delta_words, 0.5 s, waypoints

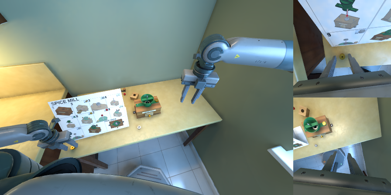R 213 390 326, 0 100 0, 98 0 -17, 44. L -486 682 177, 0 100 -1, 95 0 32, 48. Base. Camera 711, 0 75 66, 100 0 0

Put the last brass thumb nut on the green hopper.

R right 0 tipaway 0 L down 8 tipaway 0 B500500500
